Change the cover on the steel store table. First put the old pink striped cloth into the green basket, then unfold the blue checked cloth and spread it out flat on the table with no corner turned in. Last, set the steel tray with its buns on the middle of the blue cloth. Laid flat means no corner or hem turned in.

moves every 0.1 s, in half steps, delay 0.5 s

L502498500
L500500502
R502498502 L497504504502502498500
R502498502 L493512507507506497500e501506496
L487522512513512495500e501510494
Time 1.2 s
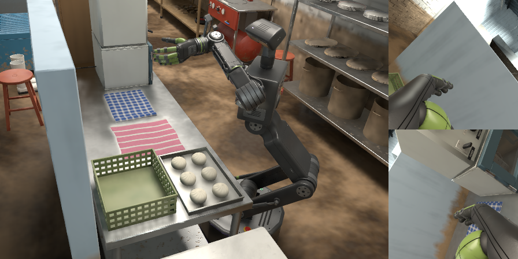C533 R503665708444495417419524553096t515488623i521606624m504606625r487607622l472604602e597719758 L477614569403507521520488597096t515512623i521394624m504394625r487393622l472396602e561637523

L484532517520516492500e500514492
R500498500 L484540521527520489500e500518490
L482548529533524486500e498522489
L482554537540526485500e498524487
L485558546546528483500e496528487
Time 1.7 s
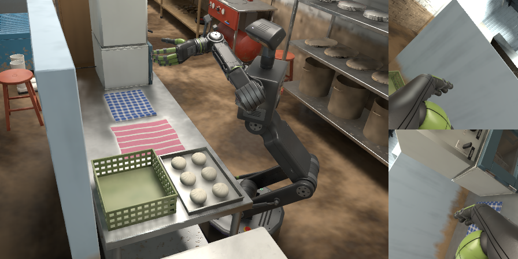C533 R503665708444495417419524553096t515488623i521606624m504606625r487607622l472604602e597719758 L476616570403507523522486596096t515512623i521394624m504394625r487393622l472396602e561637523

L489558555555532480500e496532487
L495556564564534476500e493536486
L502550570571532473500e488538487
L507542575579532471500e488542487
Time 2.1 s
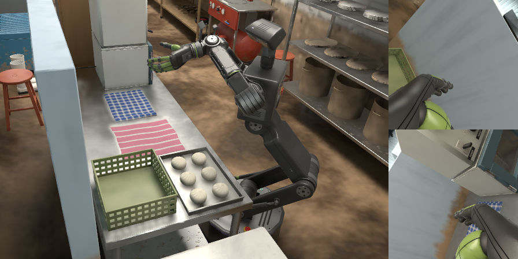C533 R503665708444495417419524553096t515488623i521606624m504606625r487607622l472604602e597718758 L472625575408509539534465587096t515512623i521394624m504394625r487393622l472396602e561641521

L513528578588532467500e486544489
L517512577593530464500e484542491
L518498571598528458500e479544494
L518486563603524453500e476546495
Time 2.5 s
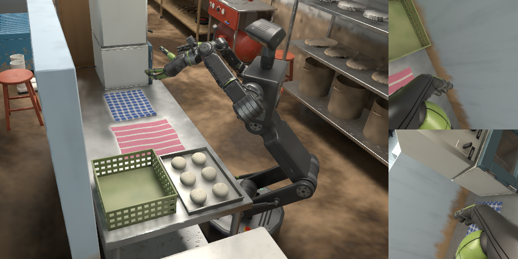C533 R503665708444495417419524553096t515488623i521606624m504606625r487607622l472604602e597718758 L471639590422499563541424550096t515512623i521394624m504394625r487393622l472396602e559650518

L510474551604522447500e472544498
L501468537607520442500e467546502
L485470522607516436500
L474476509606512431500
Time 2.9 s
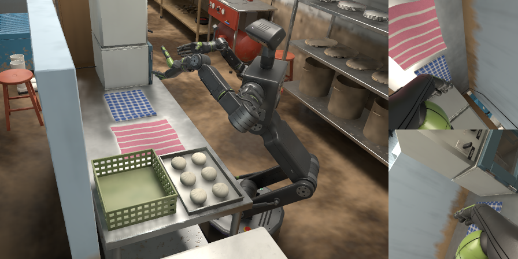C533 R503665708444495417419524553096t515488623i521606624m504606625r487607622l472604602e597718758 L474643604433475570525404491096t515512623i521394624m504394625r487393622l472396602e557656516

L459490500600508428500
L450506494596504425500
L442526493591500422500
Re500500500 L438550492585496421500e458526518
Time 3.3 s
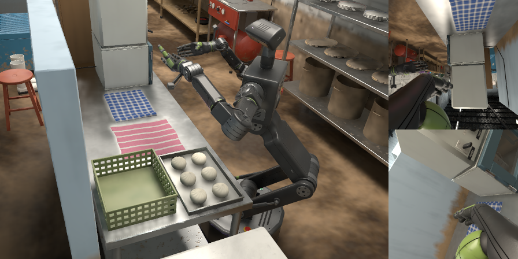C533 R503665708444495417419524553096t515488623i521606624m504606625r487607622l472604602e597719758 L475638614427454551484439422096t515512623i521394624m504394625r487393622l472396602e551666516

L440570496577492422500e460520518
L445590499573488419500e459514520
L456608504561484420500e461510521
L472614507550480422500e463506521
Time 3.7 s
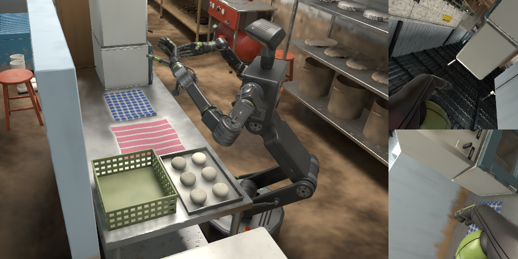C533 R503665708444495417419524553096t515488623i521606624m504606625r487607622l472604602e597719758 L466637614407473525469524408096t515512623i521394624m504394625r487393622l472396602e543673518

L486618507539476426500e463504523
L499616506532474433500e465498524
L511612504522474439500e469498522
L522604500515474444500e471494523
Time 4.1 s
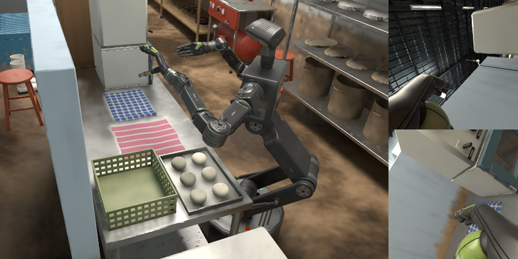C533 R502665708444495417419524553096t515488623i521606624m504606625r487607622l472604602e598718758 L451657612405527516514582444096t515512623i521394624m504394625r487393622l472396602e532678524

L529594498510474449500e473492523
L532580494505474456500e476496520
L535570491500476461500e478496518
L535556489496480467500e483494515
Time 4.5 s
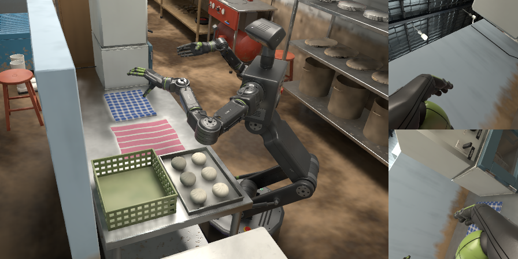C533 R502666708444495417419524553096t515488623i521606624m504606625r487607622l472604602e597719758 L450685613429569514564572475096t515512623i521394624m504394625r487393622l472396602e525679529

L533544488495484473500e485492511
L529534489496486479500e488494510
L522522492497490485500e492498509
L513512495498494491500e495500505
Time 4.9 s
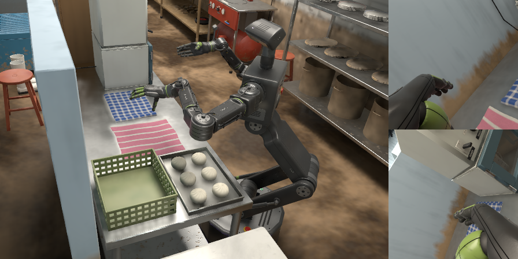C533 R502665708444495417419524553096t515488623i521606624m504606625r487607622l472604602e597718758 L456704612453588509588548492096t515512623i521394624m504394625r487393622l472396602e521678532

L507506497497496495500e493500503
hold
hold
hold
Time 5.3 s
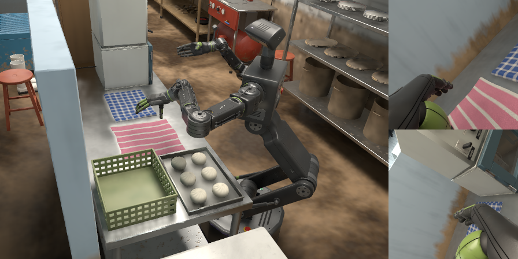C533 R502665708444495417419524553096t515488623i521606624m504606625r487607622l472604602e597718758 L464716609473596500596527505096t515512623i521394624m504394625r487393622l472396602e518677535

hold
hold
L504496499
hold
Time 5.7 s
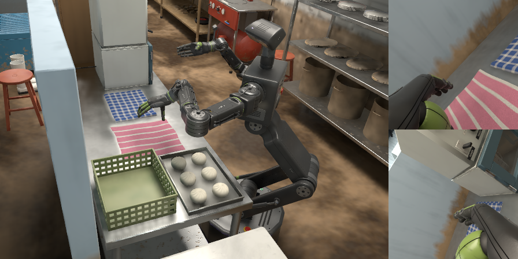C533 R502665708444495417419524553096t515488623i521606624m504606625r487607622l472604602e597719758 L465717609476597498597524507096t515512623i521394624m504394625r487393622l472396602e517677536

L504496501
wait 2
L498508500501498496500t500496501i500504501m500505500r500505500l500503502
L492520498502494490500t500489501i500512501m500512500r500512500l500509505
L482540496504488482500i500514501m500512500r500512500
L476556495505482476500t500489500i500510500m500511500r500511500l501509504
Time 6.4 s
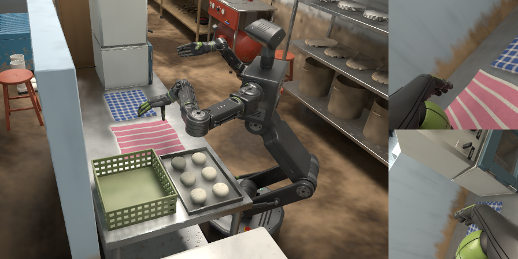C533 R502665708444495417419524553096t515488623i521606624m504606625r487607622l472604602e597719758 L466717609476597498597524507096t515512623i521394624m504394625r487393622l472396602e517676536

L475566495505480473500t500491501i500502500m500502500
L476568495505482475500t500496500i500502500m500504500l500502501e482510521
L484562497503490486500t500491500i500505500l500501500
L494550499501496496500t500501500i500502500l500501500
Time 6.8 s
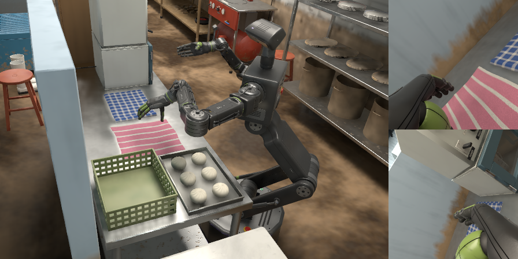C533 R503665708444495417419524553096t515488623i521606624m504606625r487607622l472604602e597719758 L464721608481598498598519510087t515505624i521403626m504402625r488402622l472401605e517677536

L502536498t500502500
L502522498i500498500
L500508500
hold
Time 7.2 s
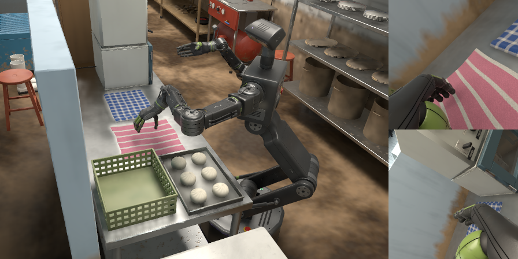C533 R502666708444495417419524553096t515488623i521606624m504606625r487607622l472604602e597719758 L460736607500600500597500523071t515495625i521409626m504409625r488409622l472407608e513680541

L502498500
hold
hold
L502500500
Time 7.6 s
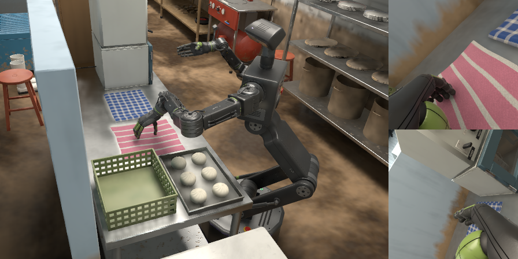C533 R503665708444495417419524553096t515488623i521606624m504606625r487607622l472604602e597719758 L459743607501600500597499524070t515496625i521411626m504410625r488410622l473408608e512683542

L502504500
L502504500
L502504500
L502504500
L502504500
L502504498
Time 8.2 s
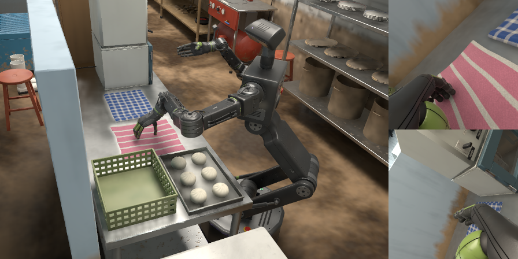C533 R502665708444495417419524553096t515488623i521606624m504606625r487607622l472604602e597719758 L459743607501600500597499524071t515496625i521410626m504410625r488410622l473408608e512683542

L502504498
L502504500
L502504500
L502506500
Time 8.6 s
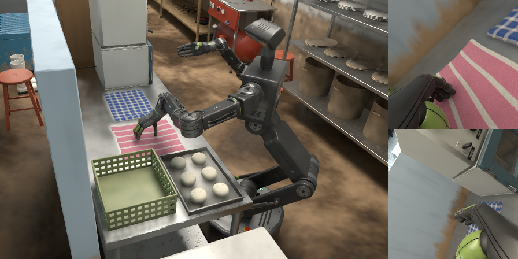C533 R502665708444495417419524553096t515488623i521606624m504606625r487607622l472604602e597719758 L459745607501600500597499524071t515496625i521410626m504410625r488410622l473408608e512683542

hold
Lm500499501
hold
Lt500499500
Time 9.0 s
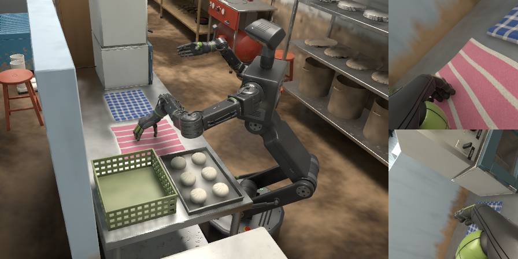C533 R503665708444495417419524553096t515488623i521606624m504606625r487607622l472604602e597719758 L459746607500600500597500524071t515496625i521410626m504411625r488410622l473408608e512684543

Lm500498501
hold
Lm501498501
hold
hold
L502506500500500500500m501498501
Lm501497501
hold
Lt501498500m501497500
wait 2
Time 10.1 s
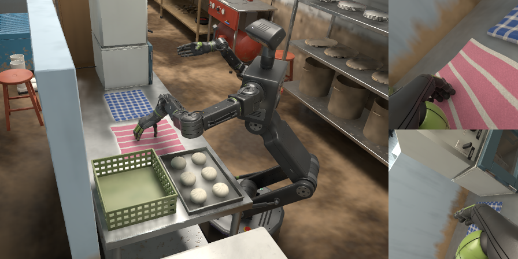C533 R503665708444495417419524553096t515488623i521606624m504606625r487607622l472604602e597719758 L459746607500600500597500524071t515496625i521410626m504411625r488410622l473408608e512684543

Lt500494500i500504500m500504500r500505500l500509501
Lm500505500
Li500504500r500505500l500507501
Lt500498500i500504500m500505500r500505500l500506500
Lt501499500i500504500r500505500l500505500
L504504499i500504500m501500500r500505500l500505500
Li500505500r500505500l500505500
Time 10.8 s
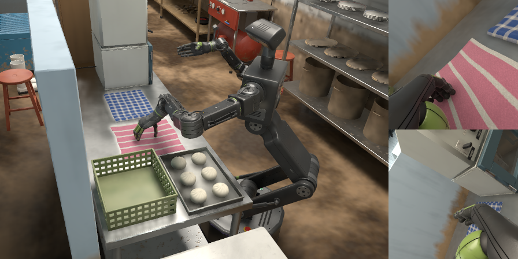C533 R503665708444495417419524553096t515488623i521606624m504606625r487607622l472604602e597719758 L459746607500600500597500525069t515496624i521412626m504411625r488412622l473414609e512684543

L504506501r500505500l500505500
Li500505500r500505500l500505500
Lr500505500l500505500
Li500505500r500505500l500505500
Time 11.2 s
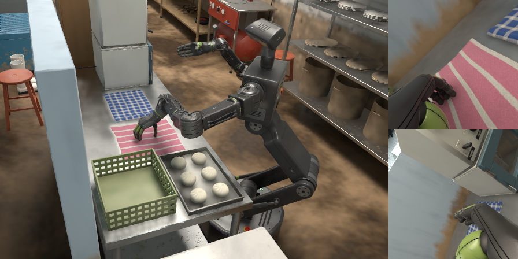C533 R503665708444495417419524553096t515488623i521606624m504606625r487607622l472604602e597719758 L459746607500600500597500524067t514497624i521417626m503412625r488418622l473422609e512684543

Lr500505500l500505500
Lr500505500l500505500
Lr500505500l500505500
Lr500505500l500505500
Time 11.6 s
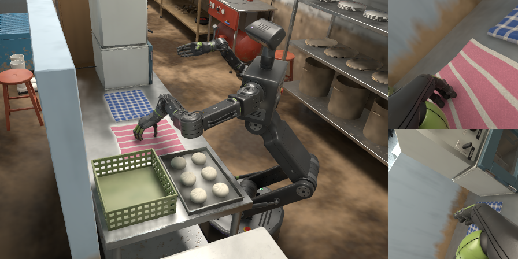C533 R503665708444495417419524553096t515488623i521606624m504606625r487607622l472604602e597719758 L459746607500600500597500525067t515496624i521418626m504412625r488424622l472427609e512684543

Lt500496500i500500499r500499500l500498501
Lt501487500i500505499m500503500r500488500l500482500
L504504501t501478499i500510499m500505500
Lt502472498i500513499m500508500r500492500l501489499
